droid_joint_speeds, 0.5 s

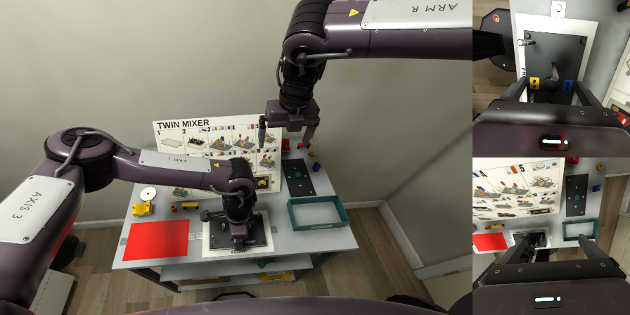R joints 126 32 -122 100 -74 28 154, 497 -163 296, 0 0 -100, 0 -100 0, 110. L joints 79 6 -111 93 -69 -13 87, 364 -28 32, 1 1 -100, 100 0 1, 99. Torso joints 838. Base. Head -4 51. Camera 133 -8 693, 63 -5 -78, -8 -100 0

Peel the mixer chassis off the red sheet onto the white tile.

[0.00, 0.00, 0.00, 0.00, 0.00, 0.00, 0.00, 0.00, -0.05, -0.01, -0.04, -0.07, 0.05, -0.03, -0.05, 0.19, 0.000, 0.000, 0.000, 0.000, 0.00, 0.00]
